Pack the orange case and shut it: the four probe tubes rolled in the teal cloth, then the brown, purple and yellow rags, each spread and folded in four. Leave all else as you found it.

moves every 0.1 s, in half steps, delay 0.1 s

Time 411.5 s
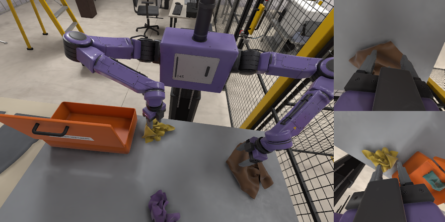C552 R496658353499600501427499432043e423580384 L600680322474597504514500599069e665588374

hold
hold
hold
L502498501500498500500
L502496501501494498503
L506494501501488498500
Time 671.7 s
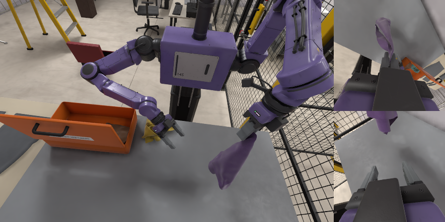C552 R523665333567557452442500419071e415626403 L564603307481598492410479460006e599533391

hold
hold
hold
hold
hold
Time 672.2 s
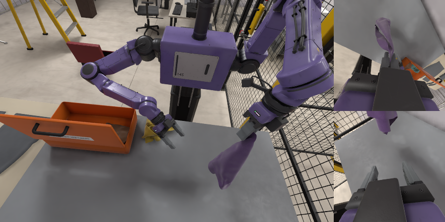C552 R523665333567557452442500419071e415626403 L564603307481598492410479460006e599533391

hold
hold
hold
hold
hold
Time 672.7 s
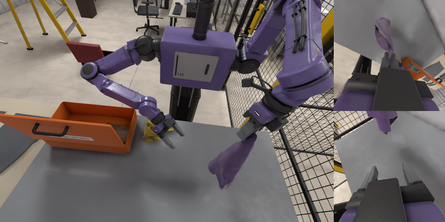C552 R523665333567557452442500419071e415626403 L564603307481598492410479460006e599533391

hold
hold
hold
hold
hold
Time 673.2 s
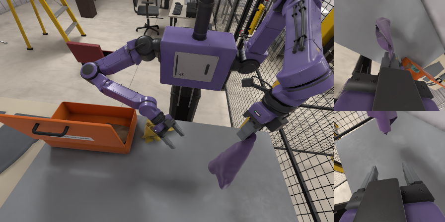C552 R523665333567557452442500419071e415626403 L564603307481598492410479460006e599533391

hold
hold
hold
hold
hold
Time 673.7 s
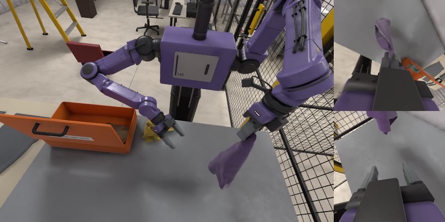C552 R523665333567557452442500419071e415626403 L564603307481598492410479460006e599533391

hold
hold
R502498501498502499500 L500500500500498500500
R506496501498504499496 L500500500502494501500
R513492500496508498500 L500500500504486502500e503500499
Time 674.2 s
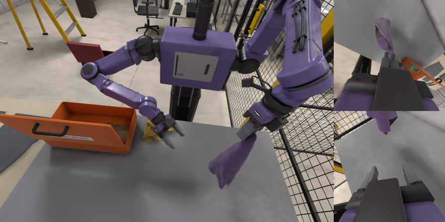C552 R523664333566557451441500419067e415626403 L564603307481598492411479459006e599533391

R519488498495512496497 L500498500504480502500
R527484495492516494500 L502500501505474503500e504500500
R531480495490520493496 L502500501505468503500
R534476494488522492500 L502500501507464503500e503500499
R536474495488522492496 L500498500507462503500
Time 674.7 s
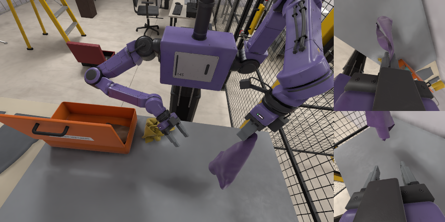C552 R528662332562552442433498426060e418631402 L564603307481598492420480443006e599533391

R537474493488522492500e543564490 L500500500507462503500e503500499
R537476493488524492496 L500500500507462503500
R536476495489524490500 L500500500507462503500e503500499
R533476496488522492500 L500500500507464503500
R521482497492514494500e527516477 L502500501505476503500
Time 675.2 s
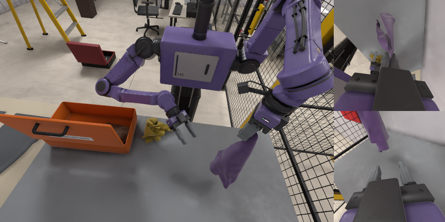C552 R537655331553542426419497441052e430647399 L564603307481598492444482419006e599533391

Re501474465
Re483446456
R500500500e482438455
Re486436455
Re490434457
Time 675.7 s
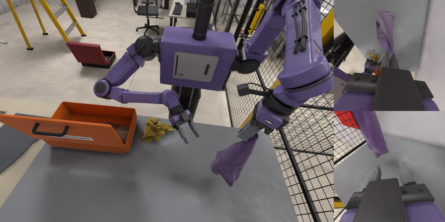C552 R538654330551539424418497443052e429641392 L564603307480598492448483416006e599533391

Re491432460
Re494432462
R505496498498504499496 L500500500502492501500e505500498
R519488498495512496500e531466450 L500500500504480502500e505500498
R528482498492520494497e550468433 L500500500505468503500
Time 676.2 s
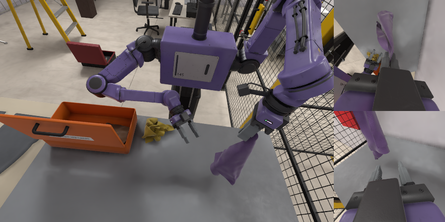C552 R539654330550538422416498446048e429627381 L564603307480598492452483414006e599533391

R533476496490522493500e560484436 L500500500507464503500e500500500
R534476494490522493496 L502500501507462503500
R535476497490522493500 L500498500507462503500e504500497
R530478499490522493500 L499498502508466502500
R525480499490518493500e556534481 L497498501506470501500e504500497
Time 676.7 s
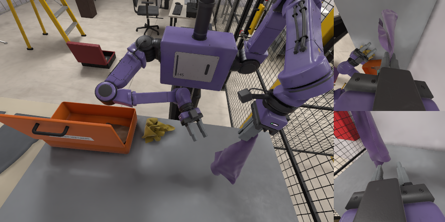C552 R547648329537529412408499461040e443630371 L564603307480598492479488403006e599533391

R521484499492514494497e545516482 L500500500504478502500
R514488498495510497500e533502483 L500500500504484502500
Re519498489
L500500500
R500500500
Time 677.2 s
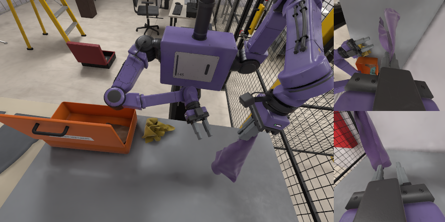C552 R550646329531525408405500468037e450632368 L564603307480598492490490401006e599533391

hold
hold
hold
hold
hold
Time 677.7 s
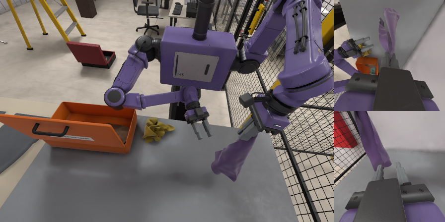C552 R550646329531525408405500468037e450631368 L564603307480598492490490401006e599533390

hold
hold
hold
hold
hold
hold
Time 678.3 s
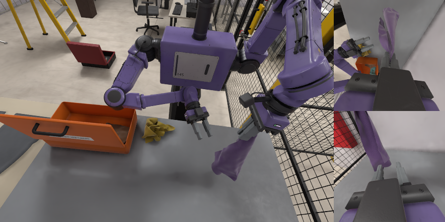C552 R550646329531525408405500468037e450632368 L564603307480598492490490401006e599533390

hold
hold
hold
hold
hold
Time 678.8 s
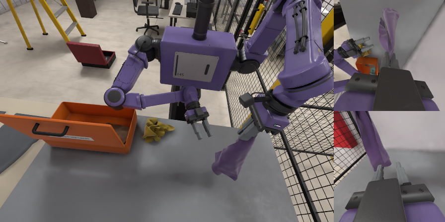C552 R550646329531525408405500468037e450632368 L564603307480598492490490401006e599533390

hold
hold
hold
hold
hold
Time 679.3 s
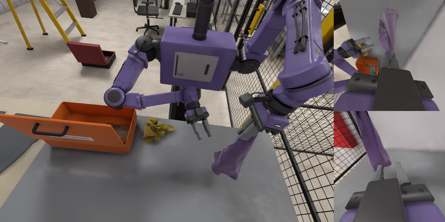C552 R550646329531525408405500468037e450632368 L564603307480598492490490401006e599533390

hold
hold
hold
hold
hold
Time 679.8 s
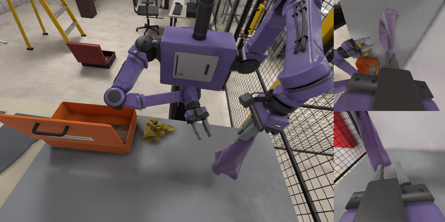C552 R550646329531525408405500468037e450632368 L564603307480598492490490401006e599533390

hold
hold
hold
hold
hold
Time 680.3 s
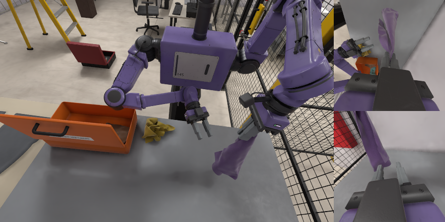C552 R550646329531525408405500468037e450632368 L564603307480598492490490401006e599533390

hold
hold
hold
hold
hold
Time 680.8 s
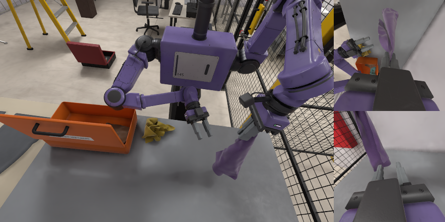C552 R550646329531525408405500468037e450632368 L564603307480598492490490401006e599533390

hold
hold
hold
hold
hold
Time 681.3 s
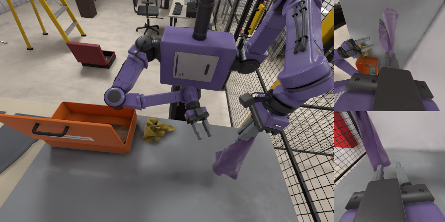C552 R550646329531525408405500468037e450632368 L564603307480598492490490401006e599533390

hold
hold
hold
hold
hold
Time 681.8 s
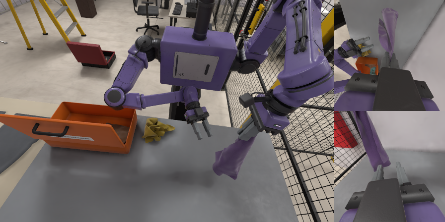C552 R550646329531525408405500468037e450632368 L564603307480598492490490401006e599533390

hold
hold
hold
hold
hold
hold
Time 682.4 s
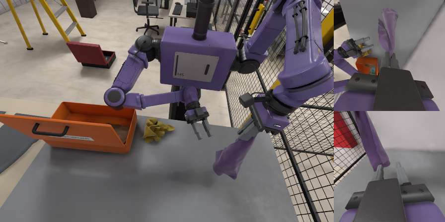C552 R550646329531525408405500468037e450632368 L564603307480598492490490401006e599533390

hold
hold
hold
hold
hold
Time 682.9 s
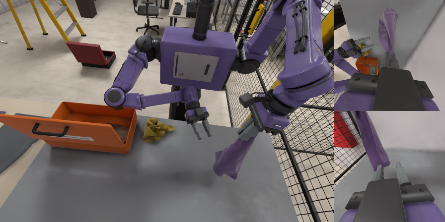C552 R550646329531525408405500468037e450632368 L564603307480598492490490401006e599533390

hold
hold
hold
hold
R503500499499502502500e507494495
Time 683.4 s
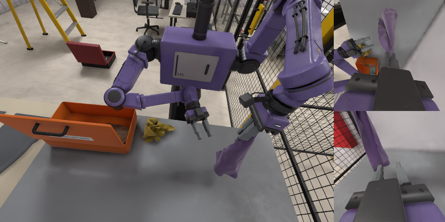C552 R550646329531525408405500468037e450632368 L564603307480598492490490401006e599533390

R506502496500504504497e515490487
R513506491500506509500e530492484
R518510486502510514496e543498481
R525512481504514520500e561496476
R530514479504516524497e575496474
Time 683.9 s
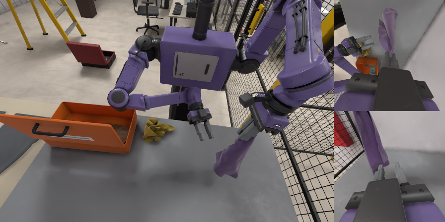C552 R553648327524528407404492473032e457630364 L564603307481598492490490401006e599533390

R536514477504518529500e583506480
R535516475504518529500e583516489
R530516470504516524500
R522518464503512517500
R511516459
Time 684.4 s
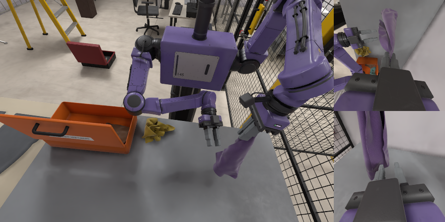C552 R560651320505533406405474485029e474632361 L565603307480598492490490401006e599533390

R506516456501504503497
R501514461
R501512467
R502508479
R501504485
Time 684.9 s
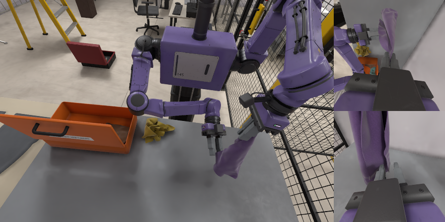C552 R561654312503534406405473487026e476629360 L564603307481598492490490401006e599533390

R501502494
hold
hold
R500500500500500500487
hold
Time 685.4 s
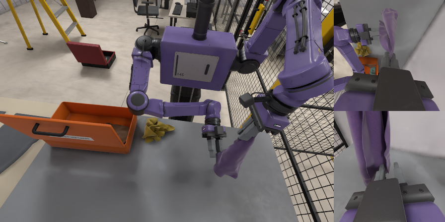C552 R561655311503533406405473487024e476628359 L564603307480598492490490401006e599533390

hold
hold
R499500502500500500487
hold
hold
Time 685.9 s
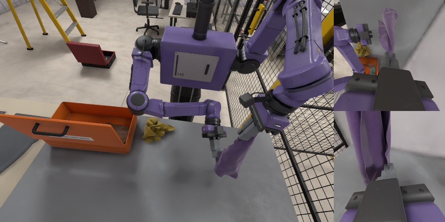C552 R561655311503533406405473487002e476628359 L564603307480598492490490401006e599533390

hold
hold
hold
hold
hold
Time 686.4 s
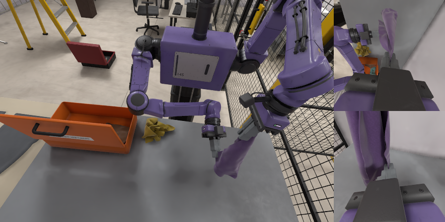C552 R561655311503533406405473487002e476628359 L564603307480598492490490401006e599533390

hold
hold
hold
hold
hold
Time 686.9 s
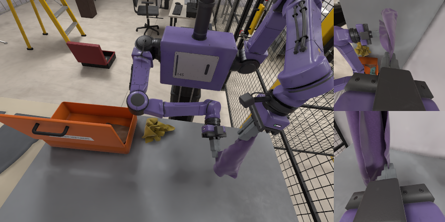C552 R561655311503533406405473487002e476628359 L564603307480598492490490401006e599533390

hold
hold
hold
hold
hold
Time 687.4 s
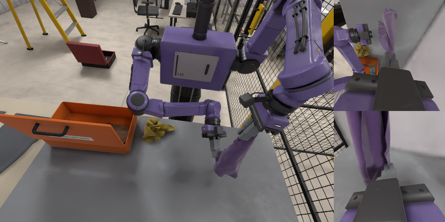C552 R561655311503533406405473487002e476628359 L564603307480598492490490401006e599533390

hold
hold
hold
hold
hold
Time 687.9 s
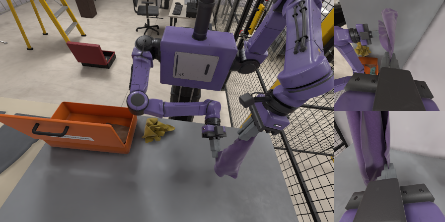C552 R561655311503533406405473487002e476628359 L564603307480598492490490401006e599533390

hold
hold
hold
hold
hold
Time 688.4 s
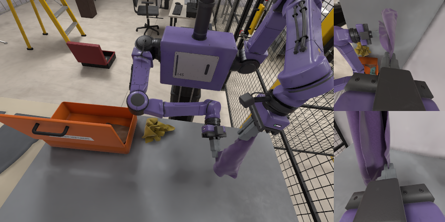C552 R561655311503533406405473487002e476628359 L564603307480598492490490401006e599533390

hold
hold
hold
hold
hold
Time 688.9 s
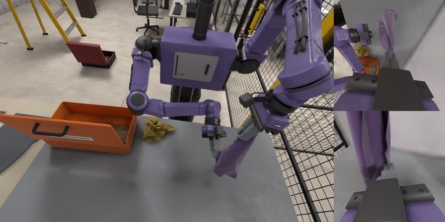C552 R561655311503533406405473487002e476628359 L564603307480598492490490401006e599533390

hold
hold
hold
hold
hold
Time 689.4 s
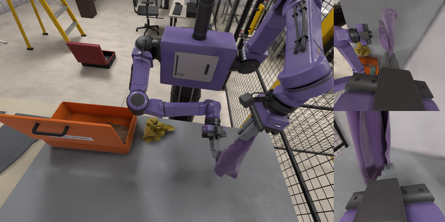C552 R561655311503533406405473487002e476628359 L564603307480598492490490401006e599533390

hold
hold
hold
hold
hold
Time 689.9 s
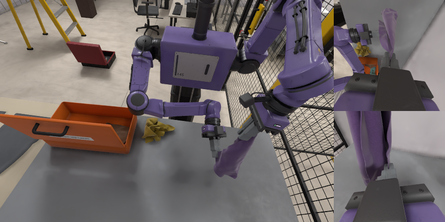C552 R561655311503533406405473487002e476628359 L564603307480598492490490401006e599533390

hold
hold
hold
hold
hold
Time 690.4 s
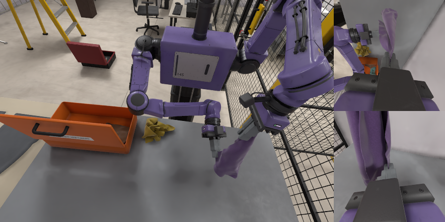C552 R561655311503533406405473487002e476628359 L564603307480598492490490401006e599533390

hold
hold
hold
hold
hold
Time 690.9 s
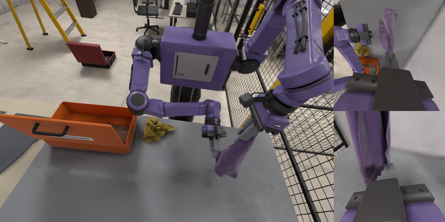C552 R561655311503533406405473487002e476628359 L564603307480598492490490401006e599533390

hold
hold
hold
hold
R499498502502498501500 L501500503e511498501
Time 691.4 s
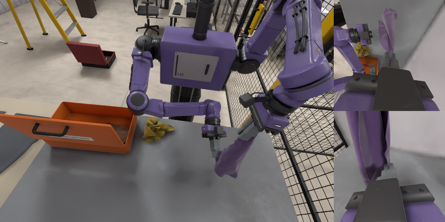C552 R561655311503533406405473487002e476628359 L564603307480598492490490401006e599533390

R496498505503496504500 L505500504e525500499
R491498509506492505500 L509502509501500503500e546502496
R487498514510490507500 L514504513502500505500e565506494
R483496521515486510500 L519506516502500505500e583510494
R479496525519482511500 L523510520501500507500e593516492
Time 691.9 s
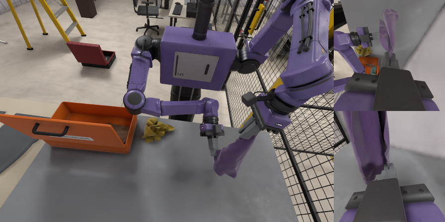C552 R559655313507538408406470481002e473627359 L566604309479597493491491401006e606533390

R477494529521478512500 L524512523503502508500e595522493
R474494530521478512500 L525512526503502508500e592528494
R474492530523478513500 L523512527504502506500e588532494
R474492530522478515500 L524514525504500506500e584536496
R476490531522478515500 L524516525503500508500e580540496
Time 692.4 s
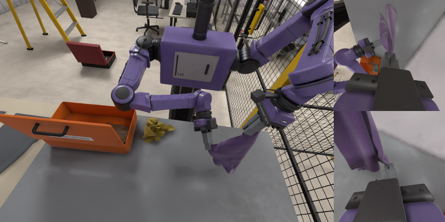C552 R554653319517553417414466461002e462621359 L572606314473596495490492401006e627538388

R476490531523478513500 L524518527505502509500e576544499
R479486530523478513500 L524518527505502509500e572546499
R479486530523478513500 L523520527504502506500e569548500
R479486530522478515500 L521520526504500506500e564552500
R479486530523478513500 L520522527503502508500e562556501
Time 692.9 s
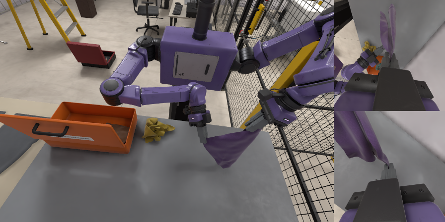C552 R549650326524568431427466441002e452614361 L577611320467594498490494401006e644548388

R480484528523478513500 L520522527503502508500e558558504
R482484529523478513500 L520522527503502508500e554560504
R484484528522478515500 L518522527504500506500e549562504
R484484528522478515500 L516522526504500506500e547564505
R484482528523478513500 L516524528504502506500e544566506
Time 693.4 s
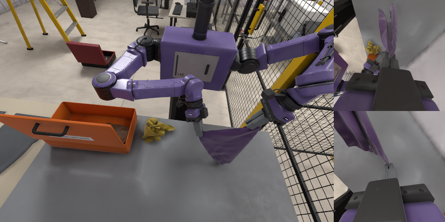C552 R544647334526582450444471423002e446607363 L582616327461592500489495401006e660565389

R484480528523478513500 L516526528505502509500e541568507
R484482528523478513500 L514526527505502509500e539572508
R487480527522478515500 L514526527504502506500e534574508
R489480528522478515500 L513526528504502506500e531576510
R490480526522478515500 L511526528504502506500e527582509
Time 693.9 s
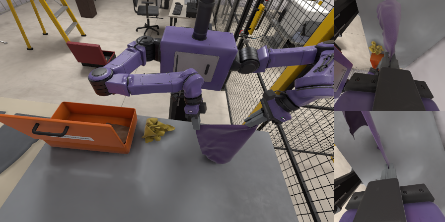C552 R541642340524592469461480410002e445602364 L585622333455589503488497401006e669582391

R490480526523478513500 L509526527503502508500
R491480527523478513500 L508528529504502506500
R491478527523478513500 L509528527504500506500
R492478525521480512500 L507528528504500506500
R494480522517482511500 L507524523504500506500e507566517
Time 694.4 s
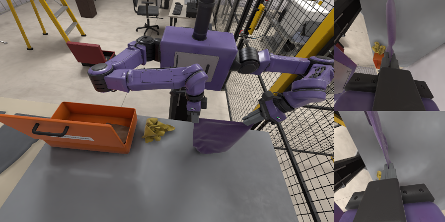C552 R539638346519597487477492403002e446597363 L587628339450587505488499401006e672597393

R496484518515484510500 L504518520502502505500e504544515
R497488514510488507500 L505514513
R498494508506494505500 L503510508
R498496504
L501502503
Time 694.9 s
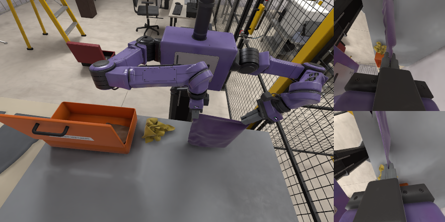C552 R539635349513599498486499401002e449593362 L588631342447585507487499401006e673608396

L499500502502500501500
hold
L500500500
hold
hold
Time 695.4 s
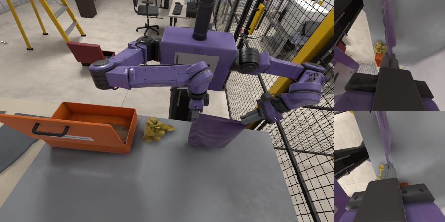C552 R538635349513599498486499401002e449593362 L588632342447585507487500401006e673608396

hold
hold
hold
hold
hold
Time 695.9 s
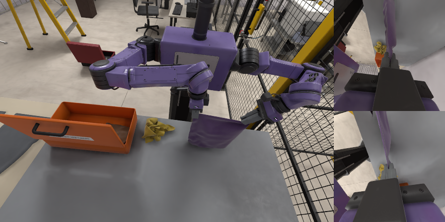C552 R538635349513599498486499401002e449593362 L588632342447585507487500401006e673608397

hold
hold
hold
hold
hold
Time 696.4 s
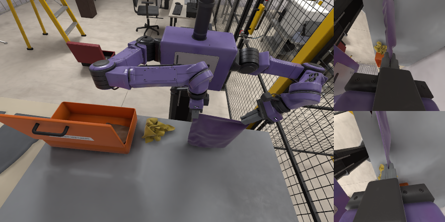C552 R538635349513599498486499401002e449593362 L588632342447585507487500401006e673608397

hold
hold
hold
hold
hold
